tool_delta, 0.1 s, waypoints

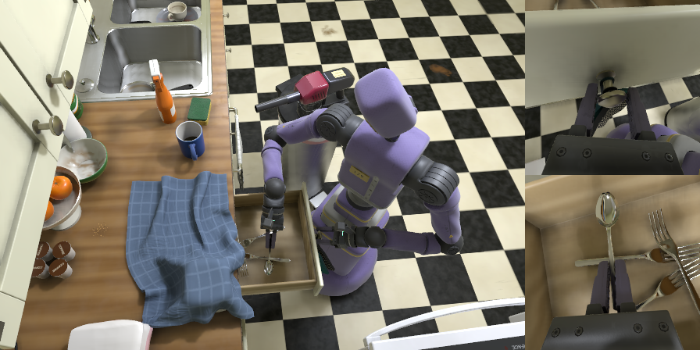R 48 1088 400, -6 65 -75, -100 0 7, 6. L 211 1124 444, -87 44 20, 22 0 98, 32. Camera 1155, 2 86 51, 100 -2 0

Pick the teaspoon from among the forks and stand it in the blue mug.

R509500491500498500494 L500500500500500501468
